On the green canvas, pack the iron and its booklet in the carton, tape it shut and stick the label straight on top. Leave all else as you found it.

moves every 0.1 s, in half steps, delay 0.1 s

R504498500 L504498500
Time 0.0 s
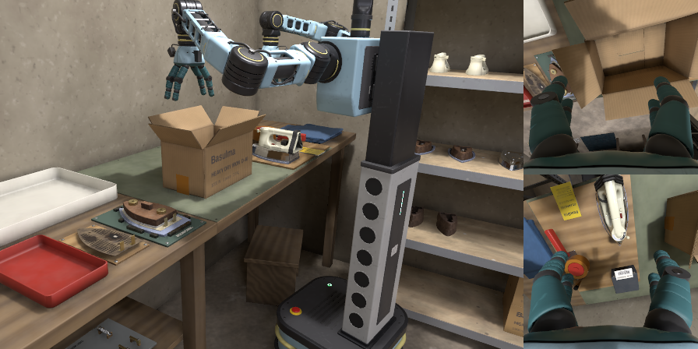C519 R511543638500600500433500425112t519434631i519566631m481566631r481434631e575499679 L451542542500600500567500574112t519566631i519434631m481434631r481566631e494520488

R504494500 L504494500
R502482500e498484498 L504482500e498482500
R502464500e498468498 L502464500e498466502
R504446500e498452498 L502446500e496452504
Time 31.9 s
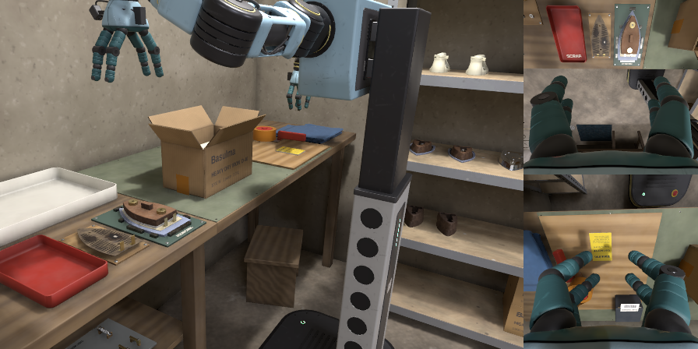C519 R539562636500600501450500413046t518468631i519530631m481529631r481476631e616496631 L436520454500600500549500587112t519566631i519434631m481434631r481566631e489498410

R430410441t500506500i500495500m500495500r500504500
R430410439t500506500i500495500m500495500r500505500
R430412439t500505500i500495500m500495500r500505500
R428416437t500506500i500495500m500495500r500505500
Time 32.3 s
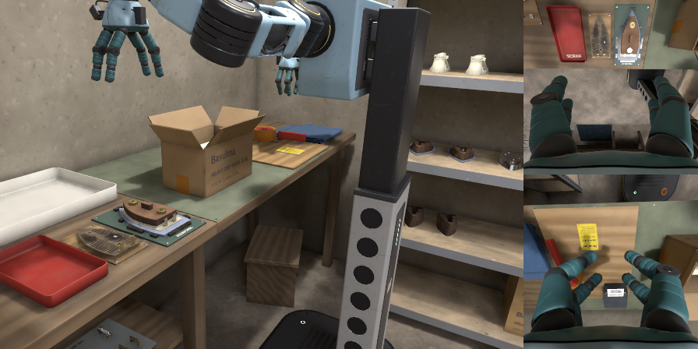C519 R527547626500600501450501413034t518475631i519525631m481524631r481480631e605496637 L436520454500600500549500587112t519566631i519434631m481434631r481566631e489498410

R423428431t500506500i500495500m500495500r500505500e391484526
R419442423t500506500i500495500m500495500r500505500e381482521
R415458415t500506500i500495500m500495500r500505500e375480513
R415474411t500506500i500495500m500495500r500505500e370482501
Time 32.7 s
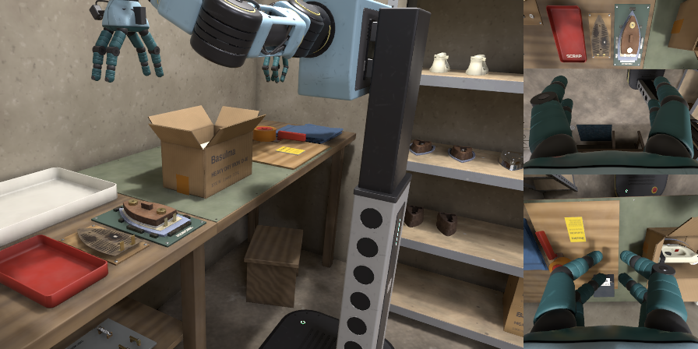C519 R516537616500600501450501413022t518482631i519520631m481519631r481485631e587494642 L436520454500600500549500587112t519566631i519434631m481434631r481566631e489498410

R416486407t500506500i500495500m500495500r500505500
R416494407t500506500i500495500m500495500r500505500
R416498405t500506500i500495500m500495500r500505500
R416500405t500506500i500495500m500495500r500505500
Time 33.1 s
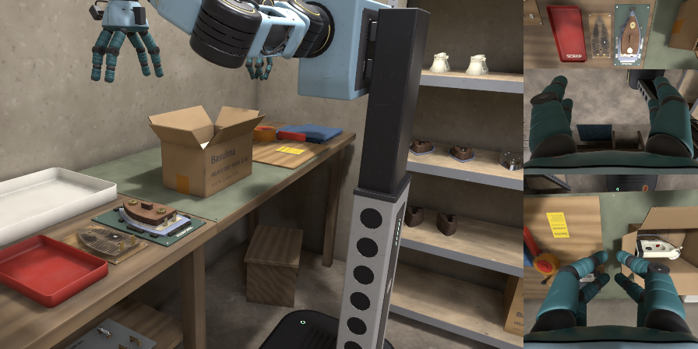C519 R500533599501600501450501413008t518490631i519514631m481512631r481491631e565492641 L436520454500600500549500587112t519566631i519434631m481434631r481566631e489498410

R416500405t500505500i500495500m500495500
R416502405i500495500m500495500e388490444
R418510407i500495500m500495500e396492438
R421524411i500495500e408500436
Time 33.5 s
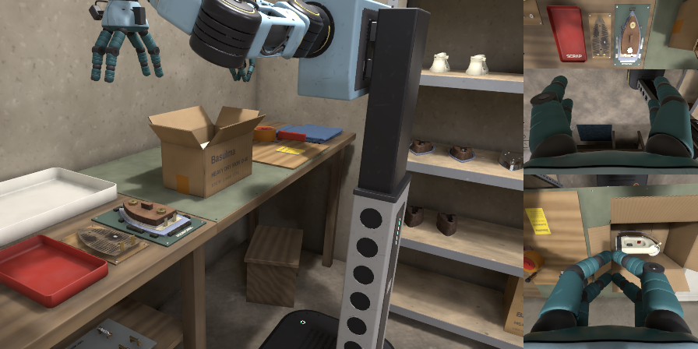C519 R485534583501600501450501413000t518495632i519509631m481508632r481494632e544491633 L435520454500600500549500587112t519566631i519434631m481434631r481566631e489498410

R433550423t500504498i500495498m500495498r500506498
R448574440t500504498i500496498r500506498
R466594461t500503498m500496498r500505498
R481608477t500503499i500496498m500495498r500506498
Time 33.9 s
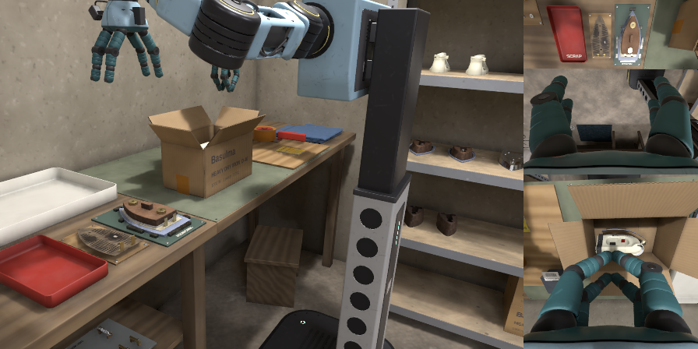C519 R475540571501600501450501413000t518495631i519508632m481507632r481495632e530492623 L435520453500600500549500587112t519566631i519434631m481434631r481566631e489498410

R490614488t500504498i500495497m500494497r500506497
R494614492e490548488
R494602498i500495498
R492586502
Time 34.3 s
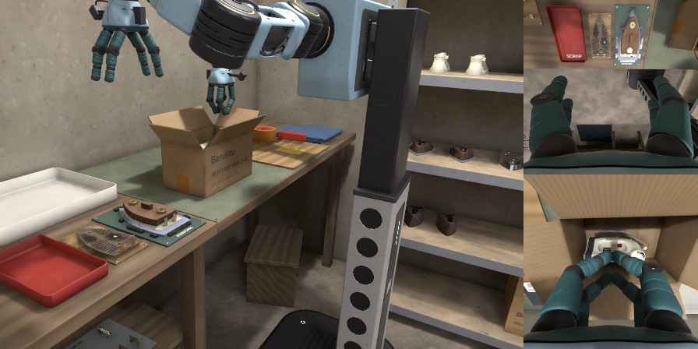C519 R472561567501600501450501413000t518496631i519508631m481507631r481495631e527500620 L436520454500600500549500587112t519566631i519434631m481434631r481566631e489498410

R490566506t500503499m500495498
R492552508i500495498
R490542510t500502499
R490538510r500505498
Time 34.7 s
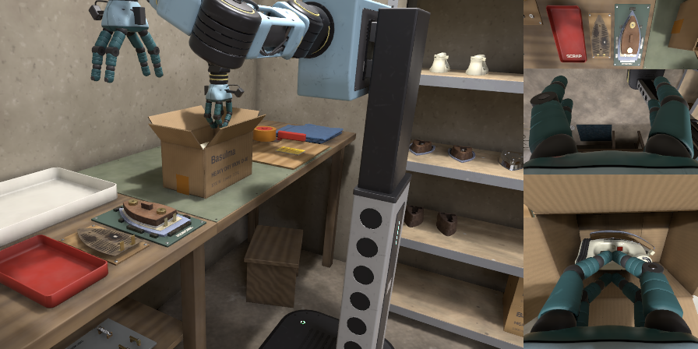C519 R470572568501600500450501413000t518496631i519508631m481507631r481495631e527506618 L436520453500600500549500587112t519566631i519434631m481434631r481566631e489498410

R488536510
R488536510
R488536510m500496497
R490532510
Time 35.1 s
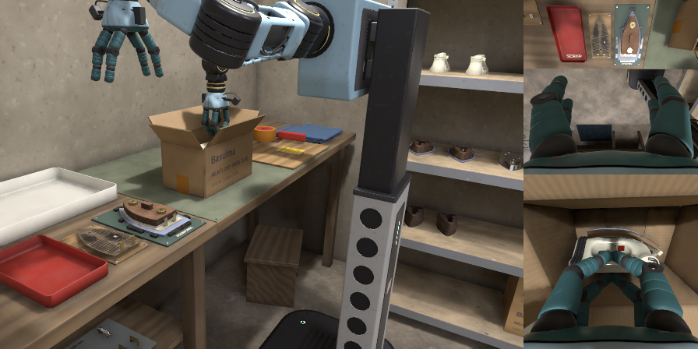C519 R467578569500600500450500413000t518495631i519508631m481507631r481495631e526509616 L436520453500600500549500587112t519566631i519434631m481434631r481566631e489498410

R494524508i500496498
Rr500504497
hold
hold
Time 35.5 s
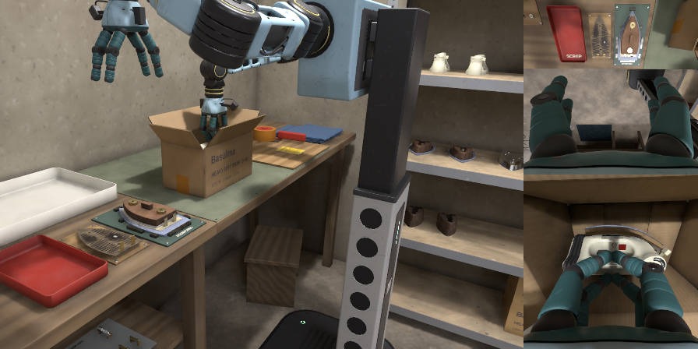C519 R465582570500600500450500413000t518495631i519508631m481508631r481495631e526511615 L436520453500600500549500587112t519566631i519434631m481434631r481566631e489498410

Rr500504498
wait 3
R504498502
hold
Rr500503498
Rt500502498
Rm500496498
Rt500502499i500497498m500497499r500504499
Rt500502499
R504474500t500498500i500500499m500501500r500500499
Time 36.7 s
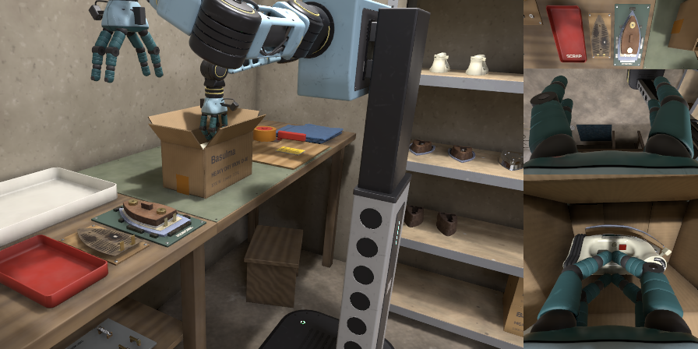C519 R466582570500600500450500413000t518495630i519508630m481508630r481494630e526511615 L436520453500600500549500587112t519566631i519434631m481434631r481566631e489498410

R506432500t500484502i500514502m500514502r500485502e498464508
R508392500t500469502i500529502m500530502r500468502
R512372500t500469500i500531500m500532500r500466500
R526374511t500479499i500522499r500476499
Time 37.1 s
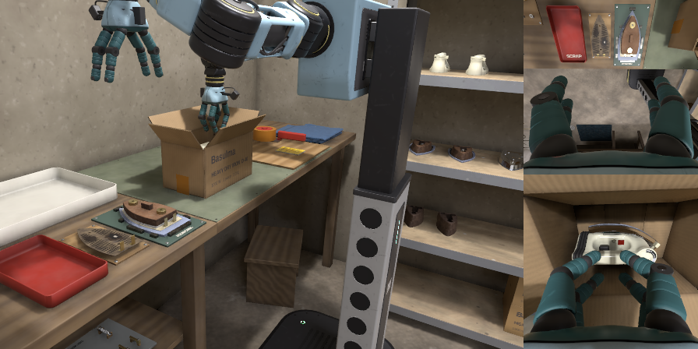C519 R466571570500600500450500413036t518473633i519526632m481526633r481475633e526506617 L435520453500600500549500587112t519566631i519434631m481434631r481566631e489498410

R547388534m500511499
R568416559r500496499
R587450579i500501500m500501500e581476569
R597478592e599486572
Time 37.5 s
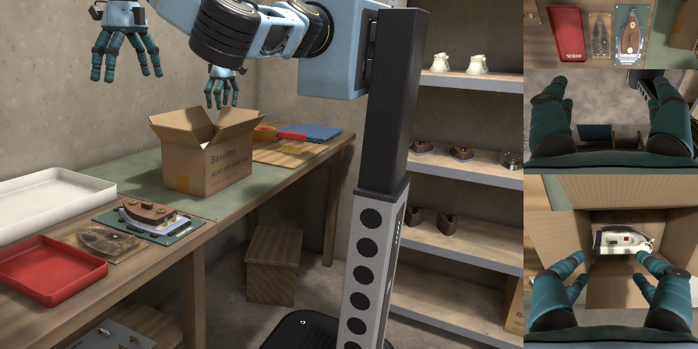C519 R473553576499600500450500413066t518459632i519541631m481542632r481459631e531499624 L435520453500600500549500587112t519566631i519434631m481434631r481566631e489498410

R602492596m500499499e608490566
R602498596t500501499i500499500r500501500
R602500596500498498500m500499500
R602502596t500501500
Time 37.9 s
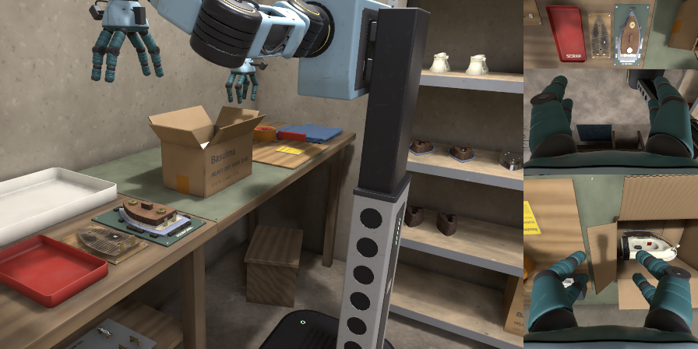C519 R487551590499600500450499413066t518459631i519541631m481541631r481459631e549497636 L436520454500600500549500587112t519566631i519434631m481434631r481566631e489498410

R604504596
R604512596
R604524594
R601538592
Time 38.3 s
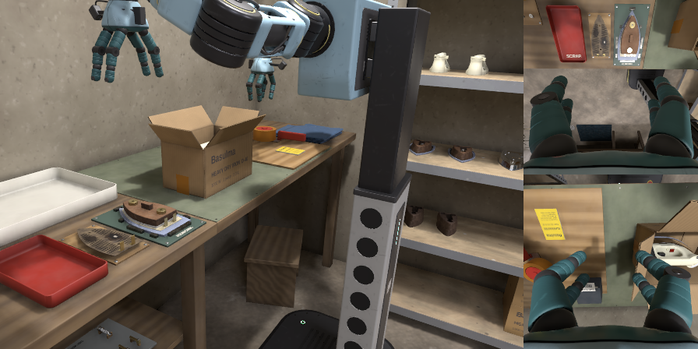C519 R503552606498600500451499413065t518460631i519541631m481541631r481459631e572497642 L436520454500600500549500587112t519566631i519434631m481434631r481566631e489498410

R599550588
R597558584
R595562582
R595562582502498498500
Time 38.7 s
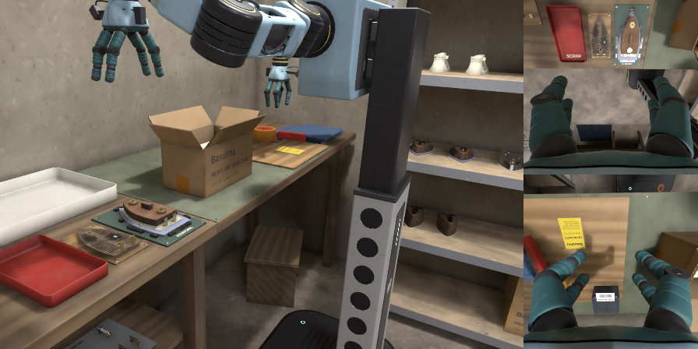C519 R521561623499600499451499413065t518460631i519541631m481541631r481459631e594498640 L436520454500600500549500587112t519566631i519434631m481434631r481566631e489498410

R595562582
R593562582
R593562582
R577552567
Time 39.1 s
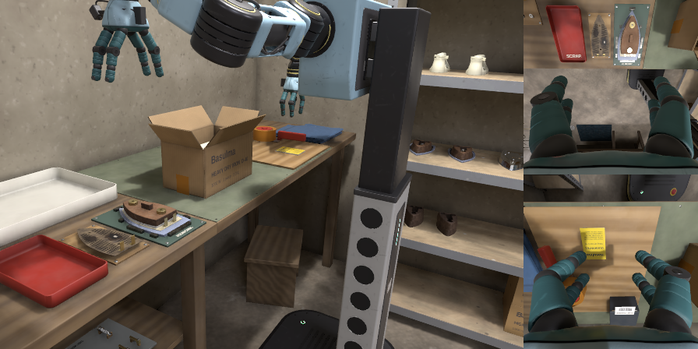C519 R536572637500600499452499412065t518460631i519541631m481541631r481459631e609497635 L436520454500600500549500587112t519566631i519434631m481434631r481566631e489498410

R550532542
hold
hold
hold
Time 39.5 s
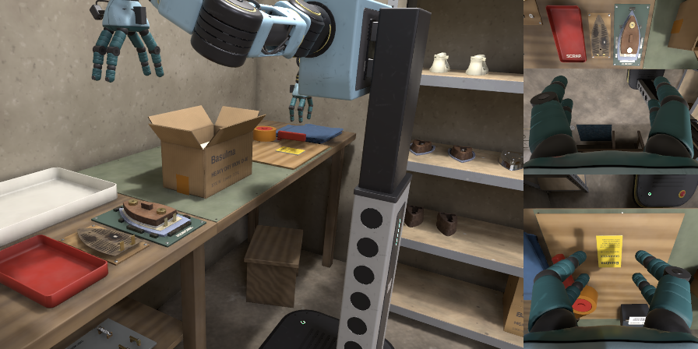C519 R544577644500600500452499412065t518460631i519541631m481541631r481459631e615496632 L436520454500600500549500587112t519566631i519434631m481434631r481566631e489498410

hold
hold
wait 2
R500500498
hold
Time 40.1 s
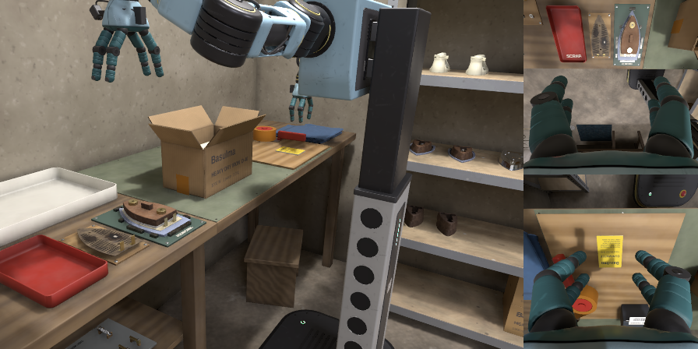C519 R544577644500600500452500412065t518460631i519541631m481541631r481459631e615496632 L436520454500600500549500587112t519566631i519434631m481434631r481566631e489498410

hold
hold
R490532508
R477566517
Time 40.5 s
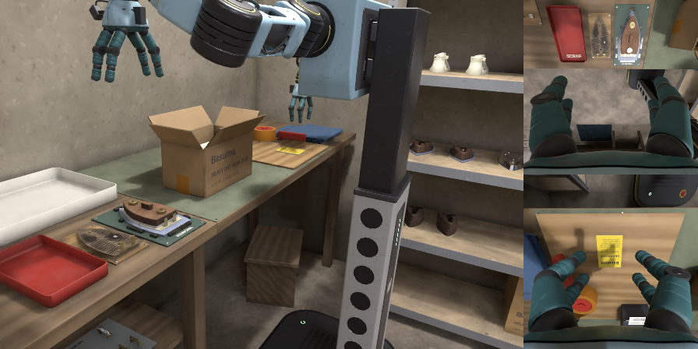C519 R544577644500600500452500412065t518460631i519541631m481541631r481459631e615496632 L436520454500600500549500587112t519566631i519434631m481434631r481566631e489498410

R467592525
R465600525
R471596521
R481588513
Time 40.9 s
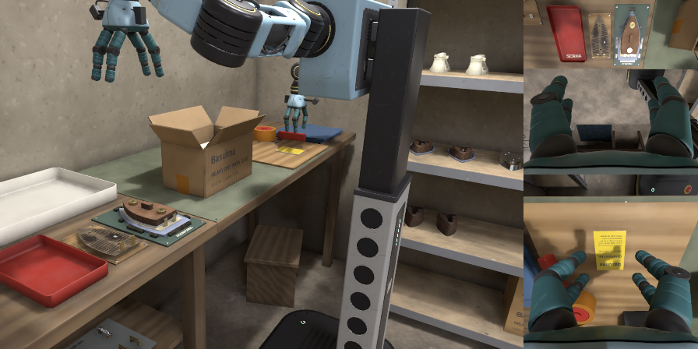C519 R539590647500600499452500413065t518460631i519541631m481541631r481459631e606500636 L436520454500600500549500587112t519566631i519434631m481434631r481566631e489498410

R492578506e455522514
R498570502e462518511
R500546500
R502524500
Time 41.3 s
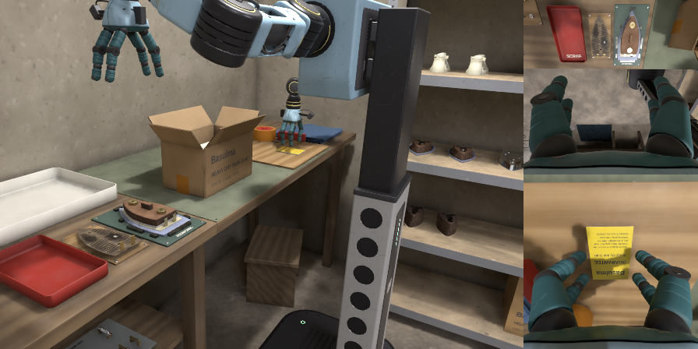C519 R536604649500600499452500413064t518460631i519541631m481541631r481459631e598504639 L436520454500600500549500587112t519566631i519434631m481434631r481566631e489498410

hold
hold
hold
hold
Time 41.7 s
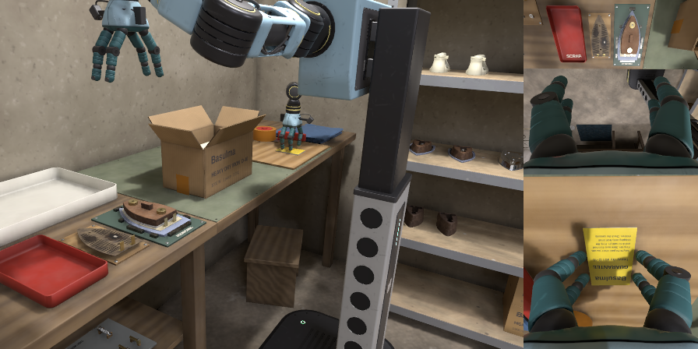C519 R536607649500600500452500412064t518460631i519541631m481541631r481459631e596505639 L436520454500600500549500587112t519566631i519434631m481434631r481566631e489498410

R500504500
R500508500
R500512500
R502514500
R502514500
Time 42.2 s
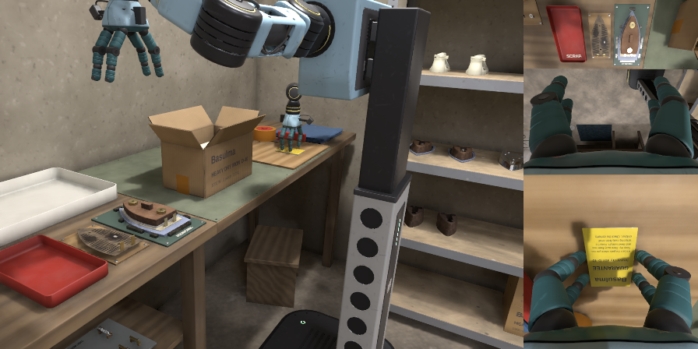C519 R536608649500600500452500412064t518460631i519541631m481541631r481459631e595506639 L436520454500600500549500587112t519566631i519434631m481434631r481566631e489498410

R502514500
R502514500
R502514500
R502498500
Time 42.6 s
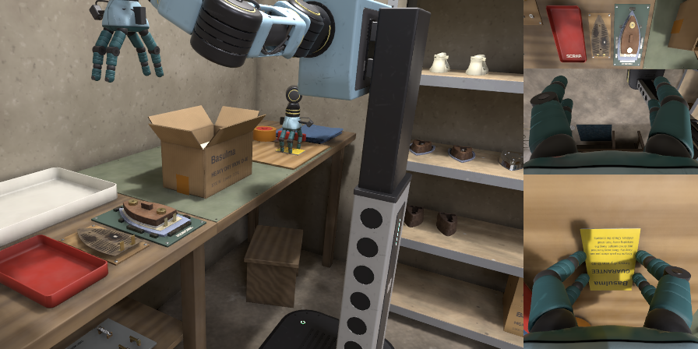C519 R536611649500600500452500412065t518460631i519541631m481541631r481459631e594507640 L436520454500600500549500587112t519566631i519434631m481434631r481566631e489498410

R502498500
hold
hold
hold
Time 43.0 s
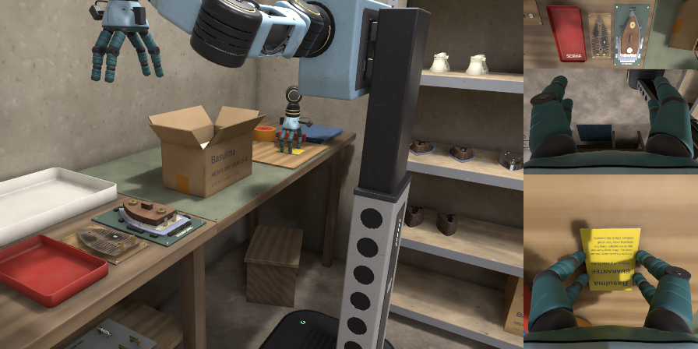C519 R536611649500600500452500412065t518459631i519541631m481541631r481459631e594507640 L436520454500600500549500587112t519566631i519434631m481434631r481566631e489498410

hold
Rt500502500i500497500m500498500r500503500
Rt500505500i500495500m500495500r500505500
Rr500505500
Rt500505500i500495500m500501500r500505500
R502502498t500505500i500495500r500505500
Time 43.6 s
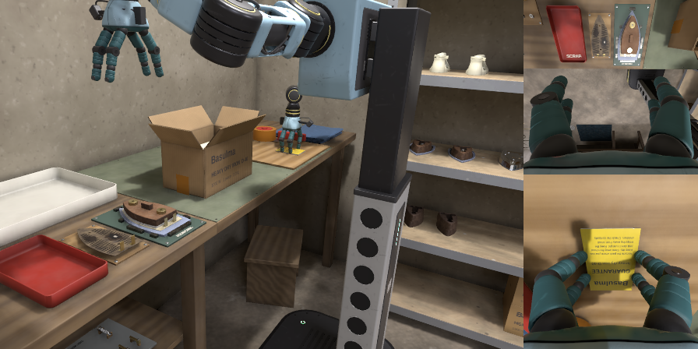C519 R536611649500600500452500412061t518461631i519539631m481540631r481461631e594506640 L436520454500600500549500587112t519566631i519434631m481434631r481566631e489498410

Rt500505500i500495500r500505500
Rt500505500i500495500r500505500
R502502500t500505500i500495500r500501500
Rt500500499i500495500
Rt500502500i500497500m500497500r500503500
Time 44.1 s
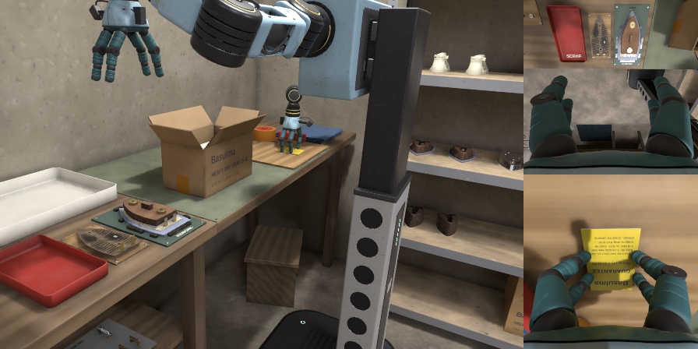C519 R536611649500600500452500412052t518466631i519535631m481541631r481466631e594506640 L436520454500600500549500587112t519566631i519434631m481434631r481566631e489498410

Rt500505499i500492499m500492499r500507499
hold
hold
Rm500498500
R500500498
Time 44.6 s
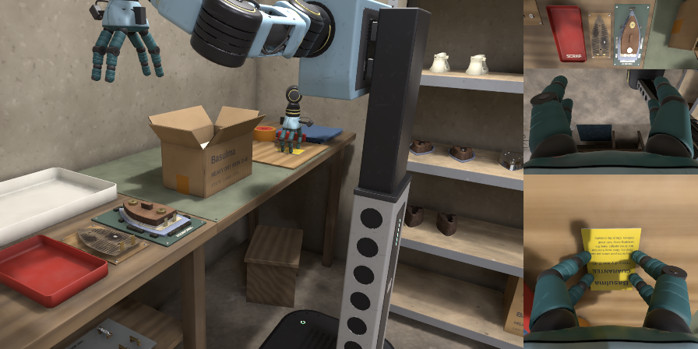C519 R536611649500600500452500413052t518467631i519535631m481535631r481467631e594506640 L436520454500600500549500587112t519566631i519434631m481434631r481566631e489498410

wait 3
R502492500
R502482500
R502464500
R502446498
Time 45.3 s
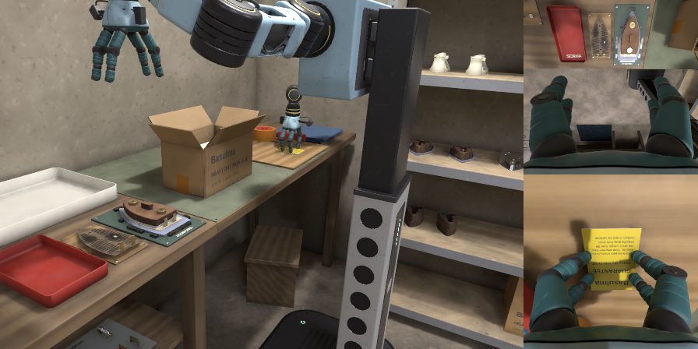C519 R536610649500600500452500412052t518467631i519535631m481536631r481467631e595506639 L436520454500600500549500587112t519566631i519434631m481434631r481566631e489498410

R502416498
R502390498
R496374494
R489370484
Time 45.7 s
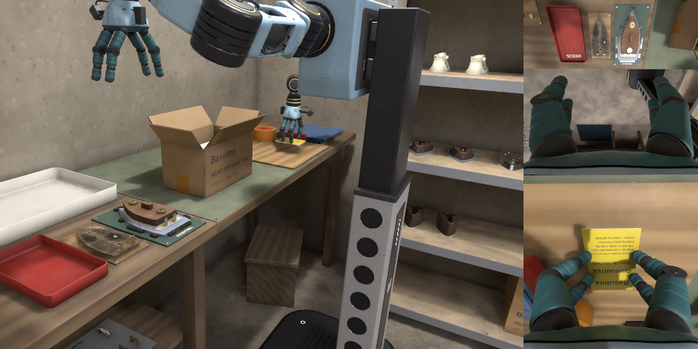C519 R536597649500600500452500413052t518467631i519535631m481536631r481467631e601502638 L436520454500600500549500587112t519566631i519434631m481434631r481566631e489498410

R473376465
R458386448
R447398434
R439408424
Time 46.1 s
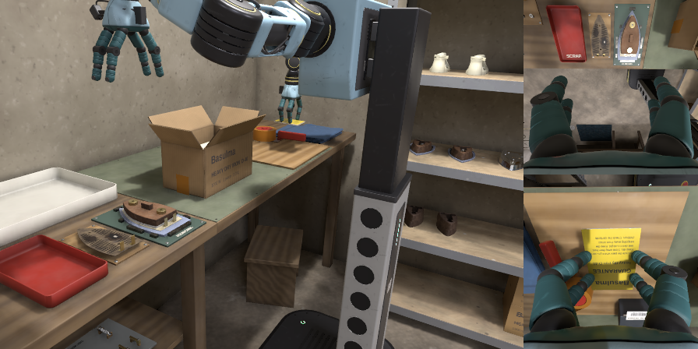C519 R532576645499600501452500413052t518467631i519535631m481536631r481467631e605499637 L436520454500600500549500587112t519566631i519434631m481434631r481566631e489498410

R435412419
R431416415
R427422413e415492525
R425432409e403486522
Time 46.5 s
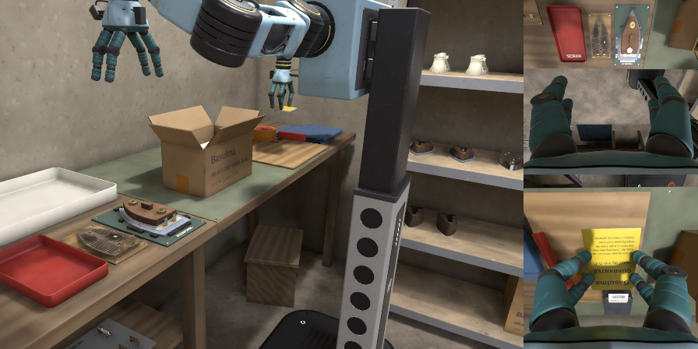C519 R522561632500600501451501413052t518467631i519535631m481536631r481468631e598498639 L436520454500600500549500587112t519566631i519434631m481434631r481566631e489498410

R420446405
R418462401
R414476399
R412488399
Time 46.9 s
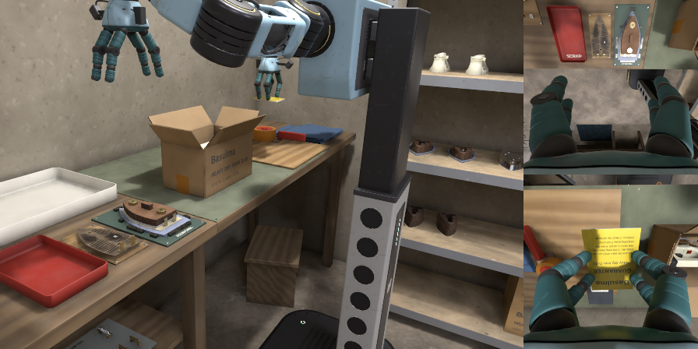C519 R510552618500600501452501413052t518467631i519535631m481536631r481468631e580497642 L436520454500600500549500587112t519566631i519434631m481434631r481566631e489498410

R412496397
R412498397e371498471
R412500397e373496459
R412500397e378496449
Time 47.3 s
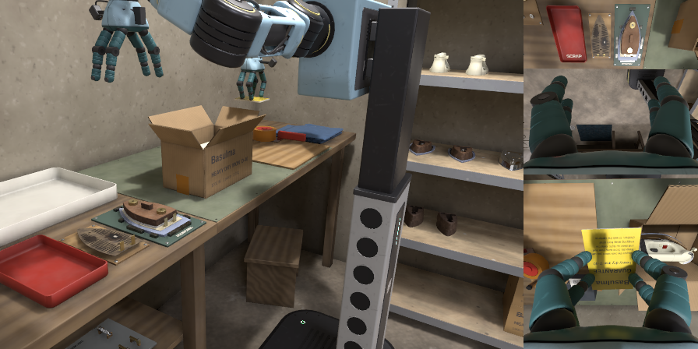C519 R494550599501600501452501413052t518467631i519536631m481534631r481468631e558497639 L436520454500600500549500587112t519566631i519434631m481434631r481566631e489498410

R412500397e382500439
R414506399e391502432
R420526405
R429552415
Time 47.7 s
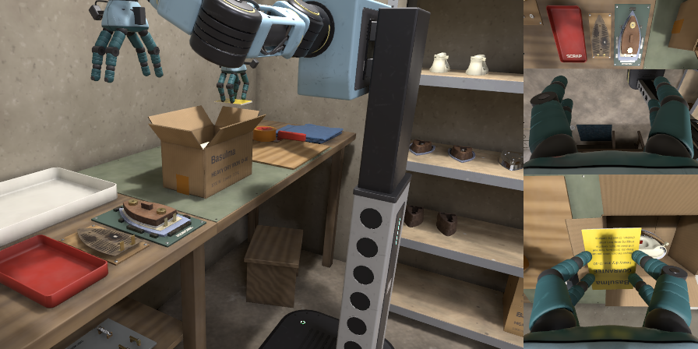C519 R480550584501600501452501413052t518467631i519536631m481534631r481468631e538496629 L436520453500600500549500587112t519566631i519434631m481434631r481566631e489498410

R448584436
R468608461
R487618479
R496616492
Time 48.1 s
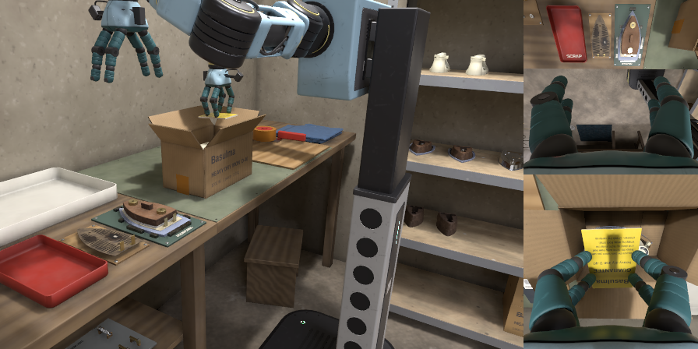C519 R468562569501600501452501413052t518467631i519536631m481534631r481471630e527502619 L435520453500600500549500587112t519566631i519434631m481434631r481566631e489498410

R500596498e497542486
R502574500e498530490
R504546500
hold
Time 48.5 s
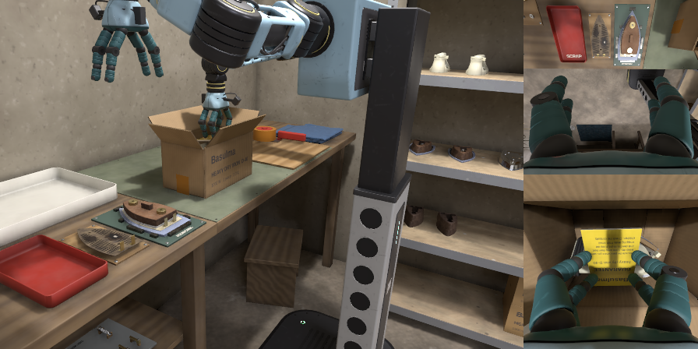C519 R467579568501600500452501413052t518467631i519535631m481534631r481473630e525509616 L436520454500600500549500587112t519566631i519434631m481434631r481566631e489498410

R504508502
hold
hold
R502500502t500503500i500493499r500499500
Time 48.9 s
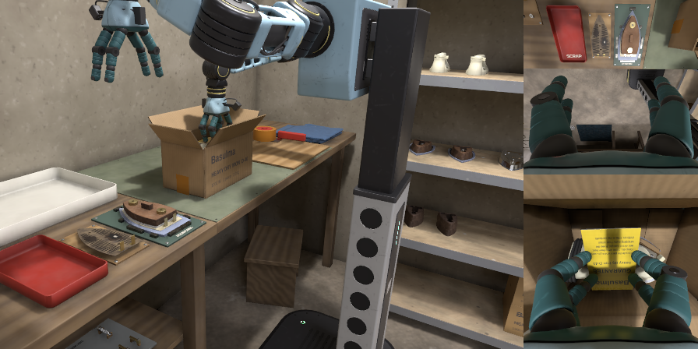C519 R467581568500600500452500412052t518467631i519535631m481534631r481473630e526510616 L436520453500600500549500587112t519566631i519434631m481434631r481566631e489498410

Rt500499500i500498500m500503500r500495501
R502498502t500495500i500503500m500505500r500489501
R504490502t500493500i500505500m500506500r500488501
R506454502r500489500
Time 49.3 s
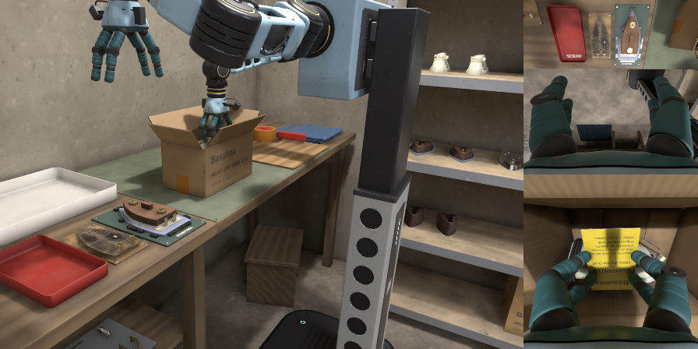C519 R467581568500600500452500412053t518465631i519535631m481536631r481469631e526510616 L436520453500600500549500587112t519566631i519434631m481434631r481566631e489498410

R510412504r500494500
R518384511
R527378519502500502500r500499500e523444533
R549396538504500506500r500501500e546446552
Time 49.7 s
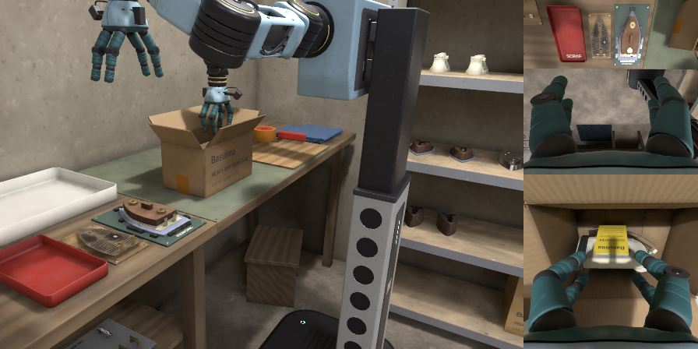C519 R468570569500600500452500412063t518460631i519540631m481539631r481459631e527506618 L435520453500600500549500587112t519566631i519434631m481434631r481566631e489498410

R570422559506500512500r500501500
R589456576509500514500
R599480586511500516500
R603496590511500516500
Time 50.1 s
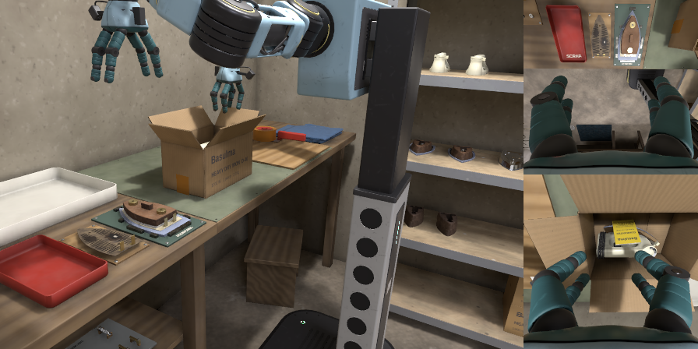C519 R478556577493600503452499412064t518460631i519540631m481540631r481460631e537498629 L435520453500600500549500587112t519566631i519434631m481434631r481566631e489498410

R599502586511500516500
R574502559
hold
R516500511
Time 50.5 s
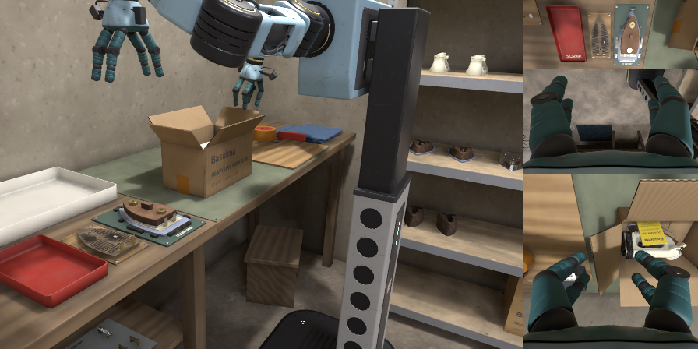C519 R491556590484598508452499412064t518460631i519540631m481540631r481460631e557498639 L436520454500600500549500587112t519566631i519434631m481434631r481566631e489498410

R504500502500500500500
hold
hold
hold
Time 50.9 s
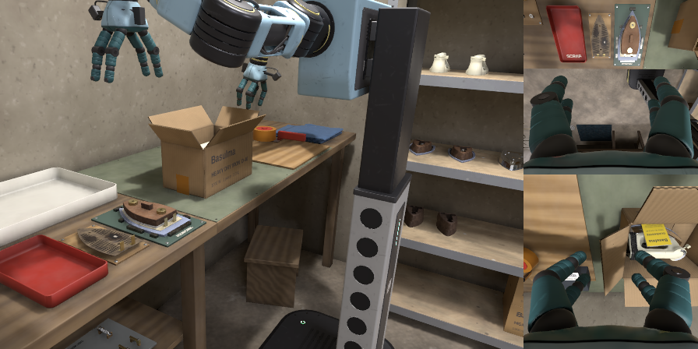C519 R494556592483598509452500412064t518460631i519540631m481540631r481460631e560498640 L435520453500600500549500587112t519566631i519434631m481434631r481566631e489498410

hold
R504500502
R504500504
hold
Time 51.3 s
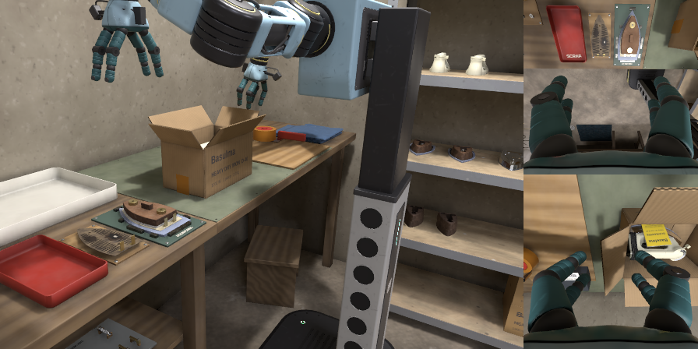C519 R494556593483598509452500412064t518460631i519540631m481540631r481460631e560498640 L436520454500600500549500587112t519566631i519434631m481434631r481566631e489498410

hold
hold
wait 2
L502502498500498500500
L502506496502494498500
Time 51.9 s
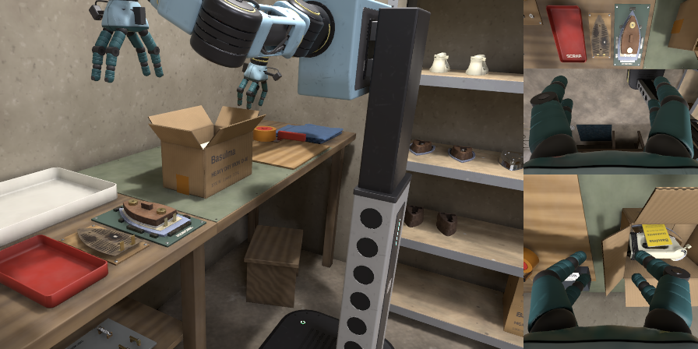C519 R494556593483598509452500412064t518460631i519540631m481540631r481460631e560498640 L436520453500600500549500587112t519566631i519434631m481434631r481566631e489498410

L500512492504490498500
Re500500498 L500520490506488496500e506518498
L500530488508484496500e506526500
L498538490508480494500e506536500
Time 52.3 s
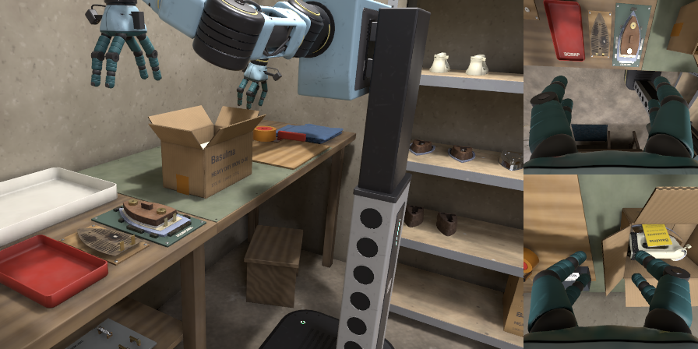C519 R494556593483598509452500412064t518460631i519540631m481540631r481460631e560498640 L435523452502600503544497590112t519566631i519434631m481434631r481566631e490499409

L498546494510478492500e508540500
L498556502514476489500e502546506
L497564514517476487500e500554510
L497572530519478487500e495560516
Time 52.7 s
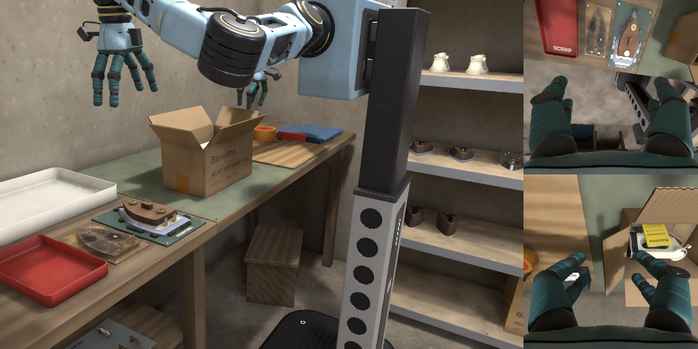C519 R494556593483598509452500412064t518460631i519540631m481540631r481460631e560497640 L435529451505599509533490594112t519566631i519434631m481434631r481566631e491506409

L496576548519482485500e489566524
L495578568521486485500e481570533
L495576590521490485500e468570545
L496570614519496485500e460566554
